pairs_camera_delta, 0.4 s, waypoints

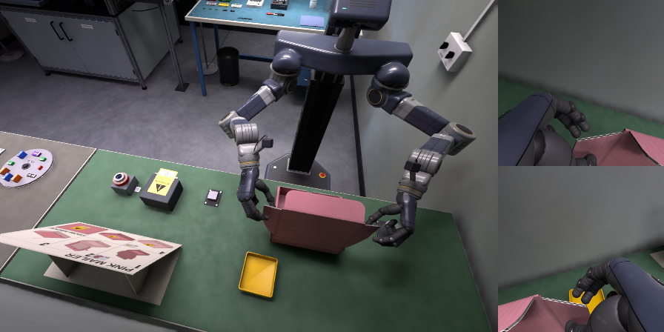R 55 133 679, 60 76 25, -61 64 -47, 29, tips 15 25 124, 24 69 125, 6 69 125, -10 40 65, -21 40 58. L 353 185 647, -75 53 40, -25 -79 56, 29, tips 15 -25 124, 24 -69 125, 6 -69 125, -10 -41 65, -21 -39 59. Base. Camera 1699, 1 -59 -81

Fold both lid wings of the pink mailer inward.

R: position x=-1 y=-1 z=+2 rotation rx=+0.0 ry=+0.0 rz=+0.0 grip=-2 thumb thumb_x=+0 thumb_y=+2 thumb_z=+0 index index_x=+0 index_y=-2 index_z=+0 middle middle_x=+0 middle_y=-3 middle_z=+0 ring ring_x=+0 ring_y=+0 ring_z=+1 little little_x=+0 little_y=-1 little_z=+1 | L: position x=+0 y=-1 z=+0 grip=-3 thumb thumb_x=+0 thumb_y=-3 thumb_z=+0 index index_x=+0 index_y=+2 index_z=+0 middle middle_x=+0 middle_y=+2 middle_z=+0 ring ring_x=+0 ring_y=+0 ring_z=+1 little little_x=+0 little_y=+0 little_z=+0 | base forward=+0 left=+0 turn_left=+0.0
